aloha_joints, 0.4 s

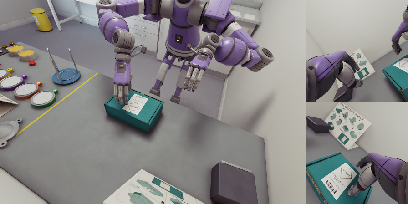R joints 119 28 -92 85 65 -54 45, 642 -22 929, 2 9 -100, 93 36 5, 79, tips 15 3 126, 21 95 126, 4 98 126, -13 97 121. L joints 75 63 -46 137 14 -72 67, 546 206 1008, 57 0 -82, -82 -1 -57, 30, tips 15 -24 124, 21 -69 126, 4 -69 125, -13 -70 121. Torso joints 378. Base. Camera 1008 248 1378, -63 -25 -74, -44 89 8
[1.314, 1.094, -0.808, 2.384, 0.237, -1.263, 1.169, 0.31, 0.015, -0.024, 0.124, 0.021, -0.069, 0.126, 0.004, -0.069, 0.125, -0.013, -0.070, 0.121, 2.069, 0.496, -1.603, 1.486, 1.130, -0.935, 0.789, 0.82, 0.015, 0.003, 0.126, 0.021, 0.095, 0.126, 0.004, 0.098, 0.126, -0.013, 0.097, 0.121, 0.378, 0.000, 0.000, 0.000]

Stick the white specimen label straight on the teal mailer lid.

[1.305, 1.093, -0.812, 2.381, 0.228, -1.259, 1.173, 0.32, 0.015, -0.025, 0.125, 0.021, -0.069, 0.125, 0.004, -0.069, 0.125, -0.013, -0.070, 0.121, 2.134, 0.763, -1.567, 1.681, 1.255, -0.952, 0.583, 0.84, 0.015, -0.003, 0.124, 0.021, 0.097, 0.126, 0.004, 0.097, 0.125, -0.013, 0.098, 0.121, 0.380, 0.000, 0.000, 0.000]
